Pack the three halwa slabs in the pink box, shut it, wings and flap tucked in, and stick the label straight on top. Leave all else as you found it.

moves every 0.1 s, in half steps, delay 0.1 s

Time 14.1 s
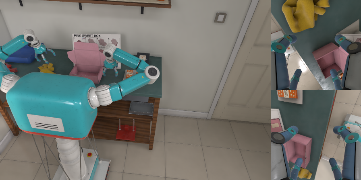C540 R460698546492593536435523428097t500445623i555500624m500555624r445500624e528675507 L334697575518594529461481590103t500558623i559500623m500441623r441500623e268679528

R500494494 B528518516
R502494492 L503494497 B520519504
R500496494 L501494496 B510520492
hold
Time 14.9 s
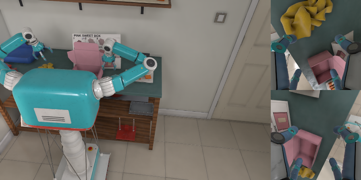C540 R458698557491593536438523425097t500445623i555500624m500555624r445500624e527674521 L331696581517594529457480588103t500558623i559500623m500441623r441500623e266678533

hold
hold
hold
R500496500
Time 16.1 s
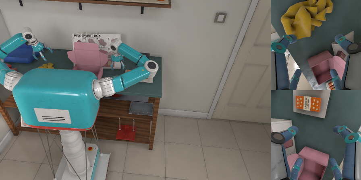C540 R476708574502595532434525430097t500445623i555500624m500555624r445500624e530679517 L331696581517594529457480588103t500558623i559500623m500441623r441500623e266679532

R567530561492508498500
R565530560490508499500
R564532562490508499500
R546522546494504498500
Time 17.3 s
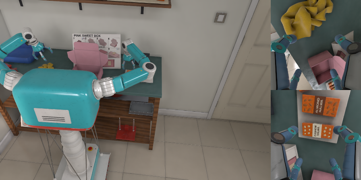C540 R494723592503599514427512432096t500445624i554500624m500554624r446500624e525686524 L331696581517594530457480588103t500558623i559500623m500441623r441500623e266679532

R503568516475504507500
R502560507482504505500
R499552504 L499496496
R499546502498500499500 L499498497
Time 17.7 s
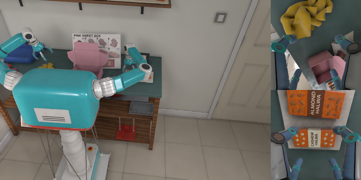C540 R495737594500600500425500434095t500446623i554500624m500554624r446500624e520692528 L331696581517594529457480588103t500558623i559500623m500441623r441500623e266679532

R500538500
R501524498
hold
hold
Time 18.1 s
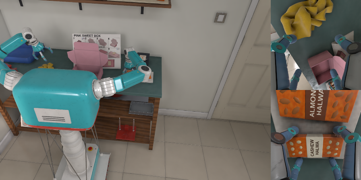C540 R495743594500600500425500433095t500446623i554500624m500554624r446500624e520695528 L331697581517594529457480588103t500558623i559500623m500441623r441500623e266679532

hold
hold
Rt500504500i497500500m500497500r503500500
Rt500511500i489500500m500489500r511500500
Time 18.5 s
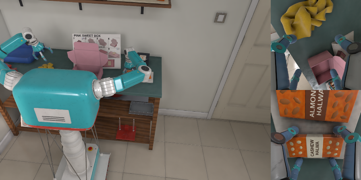C540 R495743594500600500425500433094t500447623i554500624m500554624r446500624e520694528 L331697581517594529457480588103t500558623i559500623m500441623r441500623e266679532

Rt500511500
Rt500508500i489500500m500489500r511500500
Rt500493500i489500500m500489500r511500500
Ri488500500m500488500r508500500
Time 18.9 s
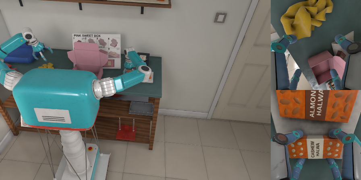C540 R495743594500600500425500433074t500455623i543500624m500542624r457500624e520694528 L331697581517594529457480588103t500558623i559500623m500441623r441500623e266679532

Rt500507499i491500498m500492498r508500498
Rt500523496i475500493m500477493r522500493
Rt500534491i461500484m500463484r535500485
Rt500531491i458500482m500459482r538500483
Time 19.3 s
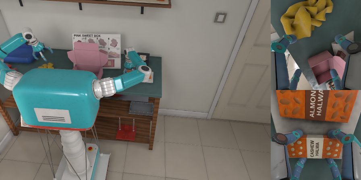C540 R495743594500600500425500433070t500456623i541500623m500539623r463500622e520694528 L331697581517594529457480588103t500558623i559500623m500441623r441500623e266679532

Rm500460482
hold
R498490499
R499462497i459501483r537501484
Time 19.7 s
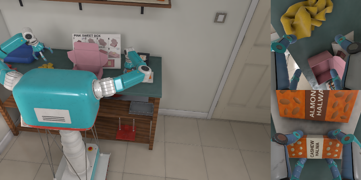C540 R495742594500600500425500433069t500457623i541500623m500539623r463500622e520694528 L331697581517594529457480588103t500558623i559500623m500441623r441500623e266679532

R497428497502500501500
R488406490509500499500
R474404482518500497500i459501483r536501484
R454414467522500496500i459501483r536501484
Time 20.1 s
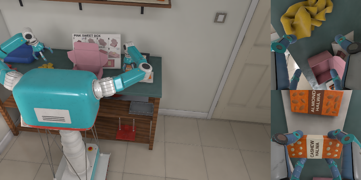C540 R492726593501600507425505434069t500457623i541500623m500539623r463500622e522688527 L331696581517594529457480588103t500558623i559500623m500441623r441500623e266679532

R433430454523500499500i459502483m500461483r536502484e519472481
R418452447521502500500i459502483r536502484
R409468442518502503500i459502483r536502484
R403480447513502504500i459502483r537502484
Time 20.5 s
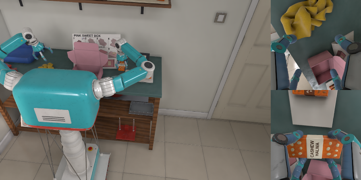C540 R475715583501597522425516436069t500457623i541500623m500539623r463500622e524684524 L331697581517594529457480588103t500558623i559500623m500441623r441500623e266679532

R399484454511502504500i459502483r536502484
R394486469i459502483r536502484e456482547
R391490481i460503483r536503484e443472556
R389496495497500501500i460503483r536503484e427466561
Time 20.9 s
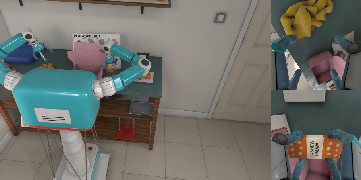C540 R453713576500596527424518438069t500457623i541500623m500539623r463500622e515681534 L331696581517594529457480588103t500558623i559500623m500441623r441500623e266679532

R389500505494502500500i460503483r536503484e411478564
R390502510490502499500i459503483r536503484e401484561
R390502512490500499500i460503483r536503484e402478551
R391500514492500498500i460503483r536503484e396476543
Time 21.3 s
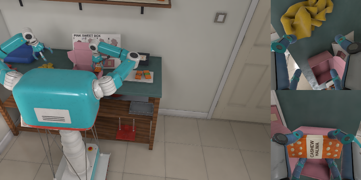C540 R429714578501598521423514437069t500457623i541500623m500539623r463500622e495676546 L331697581517594529457480588103t500558623i559500623m500441623r441500623e266679532

R398502512492502498500i460504483r536504484e399484534
R435500507i460504483r536504485e433494519
R479498500i460504483r536504485
R501496498i460504483m500462484r536504485
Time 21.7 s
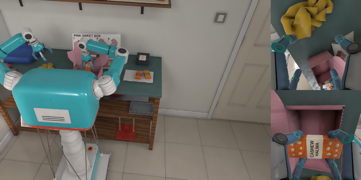C540 R415715580502599517423513437069t500457623i541500623m500539623r463500622e481674551 L330697581517594529457480588103t500558623i559500623m500441623r441500623e266679532

Ri460504483r536504485
R500500500497500501500i460504483r536504484
R505526512487500502500i460504483m500461483r536504484
R507554523474500502500i460504483r536504484
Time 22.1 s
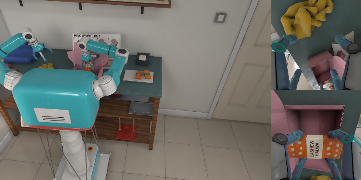C540 R415718581501599513423509437069t500457623i541500623m500539623r463500622e481676551 L331696581517594529457480588103t500558623i559500623m500441623r441500623e266679532

R507570523476500503500i460504483r536504484
R504574514485498502500i460504483m500462484r536505484
R503576505494498500500i460505483r536505484
R500572500t500529491i460505483r536505484
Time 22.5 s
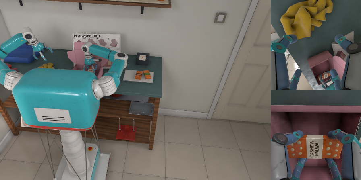C540 R416734584500600500423500436069t500457623i541500623m500539623r463500622e479686551 L331696581517594529457480588103t500558623i559500623m500441623r441500623e266679532

R500556500i460505483r536505484
R501532498i460505483r536505485
R499516497i460505483r536505485
R499508497i460505483r536505485
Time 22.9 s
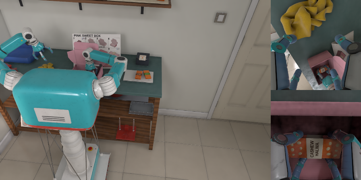C540 R416744584500600500423500436069t500457623i541500623m500539623r463500622e479691551 L331696581517594529457480588103t500558623i559500623m500441623r441500623e266679532

Ri460505483r536505485
R501498498t500528492i460505483r536505485
Ri460505483r536505485
Ri460505483r536505485
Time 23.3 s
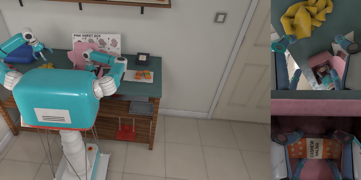C540 R416744584500600500423500436069t500457623i541500623m500539623r463500622e479691550 L331696581517594529457480588103t500558623i559500623m500441623r441500623e266679532

Rt500522495i468504489m500470490r528504490
Rt500507499i488502498m500489498r510502498
Rt500499500i501500500m500501500r499500500
Rt500498500i502500500m500502500r498500500
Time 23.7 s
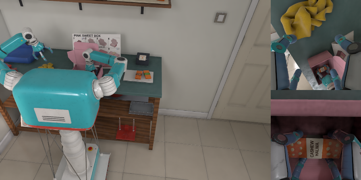C540 R416744584500600500423500436072t500455623i542500623m500540623r462500623e479691550 L331696581517594529457480588103t500558623i559500623m500441623r441500623e266679532

Rt500497500i503500500m500503500r497500500
Rr498500500
R500492500
R498458499
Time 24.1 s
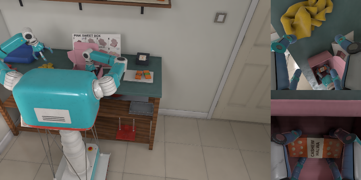C540 R416744584500600500423500436077t500452623i545500623m500543623r459500623e479691550 L331696581517594529457480588103t500558623i559500623m500441623r441500623e266679532

R497422497
R495404490504500499500t500501500m500502500r497500500e501442504
R497402484509500499500t500502500r496500500
R511404472517500499500
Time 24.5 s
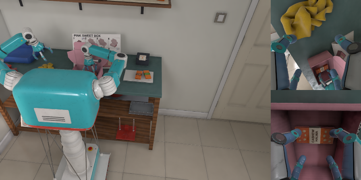C540 R415726583500600504423503436078t500453623i545500623m500544623r457500623e479681551 L331696581517594529457480588103t500558623i559500623m500441623r441500623e266679532

R530416463525500499500
R566444468525500499500
R594474479518500502500
R609490486514500502500
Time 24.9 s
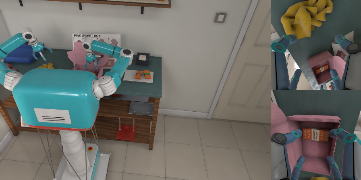C540 R428714577500598521423513437077t500454623i545500623m500545623r455500623e495675546 L330697581517594529457480588103t500558623i559500623m500441623r441500623e266679532

R612492489512500502500
R612492491510500501500
R611494495509500499500
R611496501507500498500
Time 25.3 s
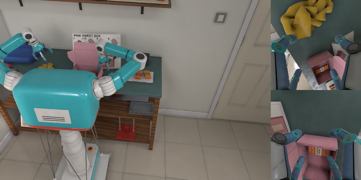C540 R452713576500596529423518439077t500454623i545500623m500545623r455500623e516675532 L331697581517594529457480588103t500558623i559500623m500441623r441500623e266679532

R611498507
R609498513501500498500
R607502519499502496500
R610504524497502495500e533490447
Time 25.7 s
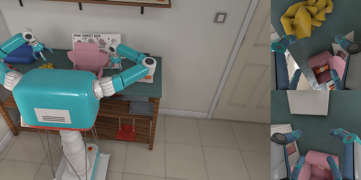C540 R476714579502595530423521439077t500454623i545500623m500545623r455500623e529674518 L331696581517594529457480588103t500558623i559500623m500441623r441500623e266679532

R607504527494502494500e522492463
R606504529494502494500e515494473
R606506529494502494500
R606506529494502494500
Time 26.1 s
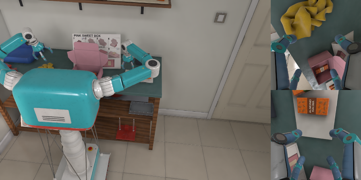C540 R499715585506596526424521439077t500454623i545500623m500545623r455500623e533673511 L331696581517594529457480588103t500558623i559500623m500441623r441500623e266678532

R599506527494502494500
R562502515
R522498503
hold
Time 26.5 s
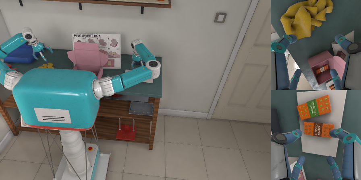C540 R513717589508597523424521439077t500454623i545500623m500545623r455500623e533673511 L331697581517594529457480588103t500558623i559500623m500441623r441500623e266678532

hold
R501526503486504504500t500497500i503500500m500504500r496500500
R505556504474506511500
R505570506473506513500
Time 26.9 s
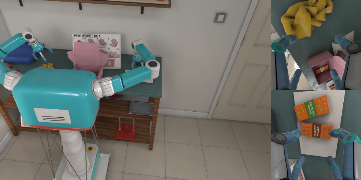C540 R513723589505599513422512439082t500452623i547500623m500547623r453500623e531676514 L331696581517594529457480588103t500558623i559500623m500441623r441500623e266678532

R505568504476506511500
R502560501483504507500
R500550500492502504500
R501544498
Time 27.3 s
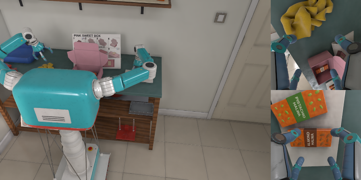C540 R514737590500600500419500441084t500451623i548500623m500548623r452500623e528683520 L331697581517594529457480588103t500558623i559500623m500441623r441500623e266678532

R501538498
R501524498
hold
hold
